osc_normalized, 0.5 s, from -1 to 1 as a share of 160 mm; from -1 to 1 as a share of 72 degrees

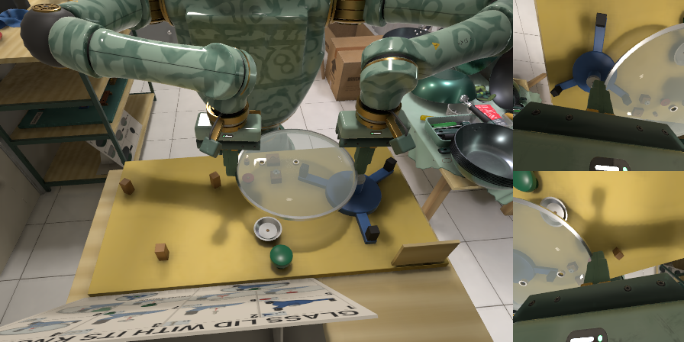R 467 -12 122, 0 -3 -100, 3 -100 4, 0. L 454 241 125, 1 3 -100, 4 -100 -2, 0. Base. Camera 885 71 573, -67 -5 -74, -6 100 -2

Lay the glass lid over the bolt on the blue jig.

[-0.118, 0.692, -0.067, -0.001, 0.003, -0.031, 0.99, -0.075, 0.691, -0.068, -0.001, 0.001, -0.029, 1.00, 0.000, 0.000, 0.000]
